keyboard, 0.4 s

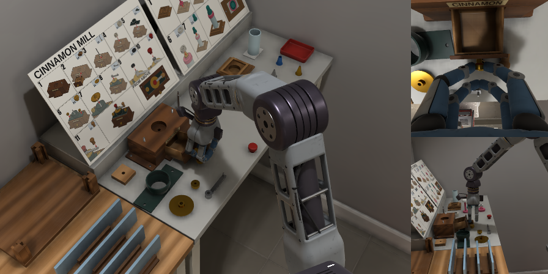R -3 1141 939, -6 100 4, 56 -1 83, 10, tips 18 -13 145, 18 13 145, -18 4 143, -18 -5 143. Camera 1194, 0 75 66, 100 -1 0

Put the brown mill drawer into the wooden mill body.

> a2 f1 w1 x10
